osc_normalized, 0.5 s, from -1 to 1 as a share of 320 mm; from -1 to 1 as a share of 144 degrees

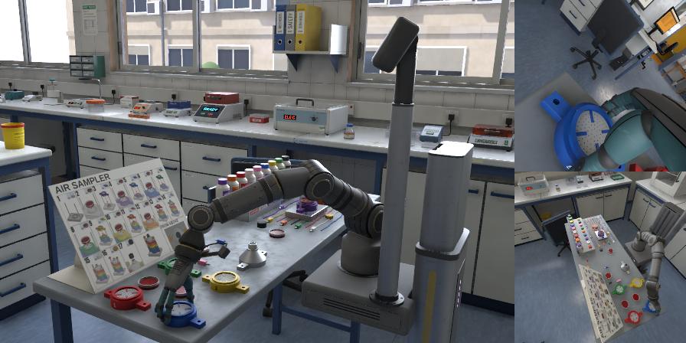R 317 550 22, -1 0 -100, 1 100 0, 76, tips 13 -6 104, 18 84 105, 3 82 105. Base. Camera -358 1344 606, 49 -84 -24, -86 -51 1

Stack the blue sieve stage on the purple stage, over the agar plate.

[0.001, -0.010, 0.059, 0.000, 0.000, 0.000, -0.48, 0.002, 0.024, 0.002, -0.002, -0.019, 0.003, 0.000, -0.013, 0.000, 0.000, 0.000, 0.000]
